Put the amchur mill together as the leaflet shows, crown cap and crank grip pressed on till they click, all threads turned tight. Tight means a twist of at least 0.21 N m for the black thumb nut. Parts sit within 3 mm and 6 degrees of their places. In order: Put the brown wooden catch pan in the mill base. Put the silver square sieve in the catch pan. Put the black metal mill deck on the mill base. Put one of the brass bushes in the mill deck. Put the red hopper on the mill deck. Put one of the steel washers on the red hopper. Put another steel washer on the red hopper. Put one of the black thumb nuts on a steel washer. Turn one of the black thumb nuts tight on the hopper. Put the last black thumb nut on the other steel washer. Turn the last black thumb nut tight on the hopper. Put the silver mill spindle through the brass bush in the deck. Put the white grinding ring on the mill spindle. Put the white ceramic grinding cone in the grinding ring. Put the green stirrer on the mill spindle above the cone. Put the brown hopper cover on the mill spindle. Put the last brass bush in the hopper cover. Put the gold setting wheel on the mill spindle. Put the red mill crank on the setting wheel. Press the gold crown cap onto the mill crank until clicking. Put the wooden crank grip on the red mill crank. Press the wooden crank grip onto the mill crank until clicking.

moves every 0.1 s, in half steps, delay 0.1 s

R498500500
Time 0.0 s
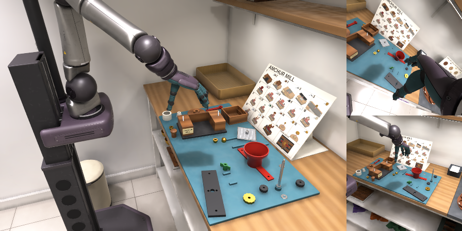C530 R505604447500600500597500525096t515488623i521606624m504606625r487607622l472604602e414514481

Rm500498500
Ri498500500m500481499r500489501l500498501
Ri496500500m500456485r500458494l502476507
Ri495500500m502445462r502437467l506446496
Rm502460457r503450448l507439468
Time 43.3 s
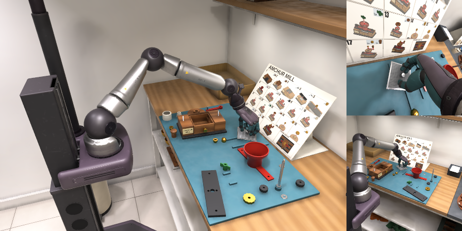C530 R576675507493599511586511450027t515526624i524567626m506567626r490540566l479539560e472588519

Rt500503500i499494500m500495500
Rt500503500i500494500m500495500
Rt499503501i500494500m500494500
Rt499503501i500494500m500494500
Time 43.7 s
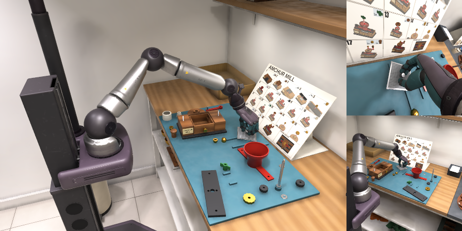C530 R576675507493599511586511450015t516530624i524559626m506560626r490540566l479539560e472588519

Rt500504500i500494500m500494500
Rt500505499i500494499m500494499
Rt501506499i499498499m500498499r500500499
Rt501510497i499497498m500497497r500500497l500500498
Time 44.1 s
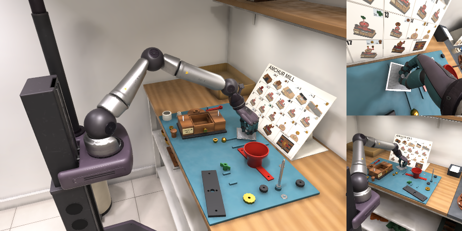C530 R576675507493599511586511450007t515532625i524554626m506555626r490540566l479539560e472588519

Rt501512496i499497498l501500497
Rt501510497i499495498m500496498r500500497
Rm500495498r500500497l501501497
Rr500500497
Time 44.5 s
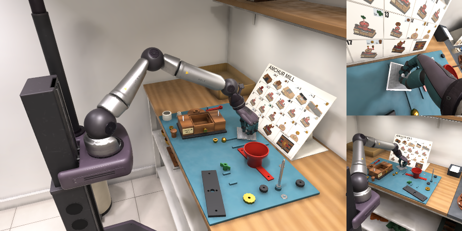C530 R576675507493599511586511450006t515535624i524555626m506556625r490540563l479539557e472588519

hold
Rr500500497l500500498
hold
hold
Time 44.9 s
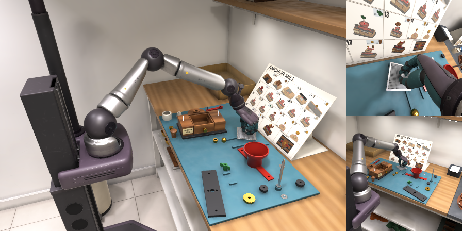C530 R576675507493599511586511450006t515534624i524554626m507556626r490540560l479540554e472588519

R498482498r500501498l500501498
R498466498
R496440498500498500500
R492422500500496500500r499501499l500501499
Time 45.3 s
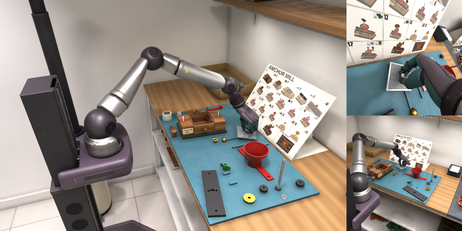C530 R576673507493599511586511450006t515534624i524554626m507556626r491541557l479541552e472587519

R470406506498492498500
R446402516496486498500
R414416528494480496500r500501499
R390436536494474496500
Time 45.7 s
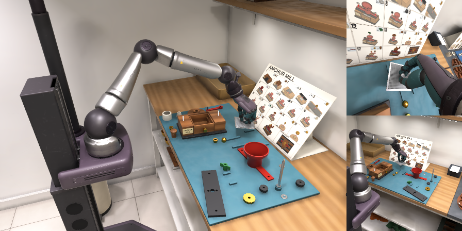C530 R572659509493599509588510454006t515534624i524554626m507556626r490542557l478542551e466579518

R374458542494472494500e376434504
R368470544494470494500e372442498
R366478544492470494500
R364484544494470494500
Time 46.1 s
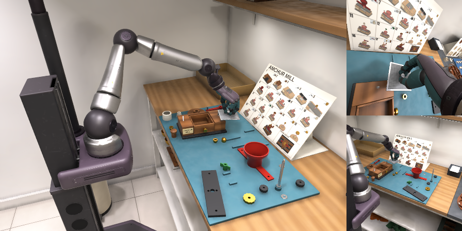C530 R553652515496600505595505468006t515534624i524554626m507556626r490542556l478542551e448567518

R366492542494472494500
R372504540496474496500
R394524534496478496500
R420542526496484498500
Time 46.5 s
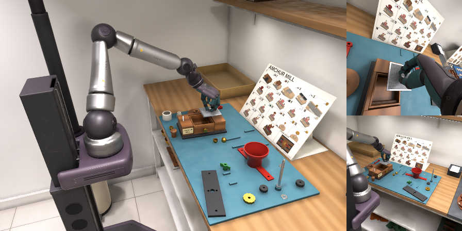C530 R532651522499600501598501483006t515534624i524554626m507556626r490542556l478542551e428561515

R452550514498490498500
R476548506
R492532500500498500500
hold
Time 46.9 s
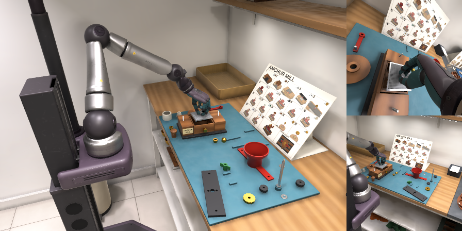C530 R524658525500600500599500488006t515534624i524554626m507556626r490542556l478542551e421561515

hold
R498500498
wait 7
R500500498500502500500
R502504498502508500500
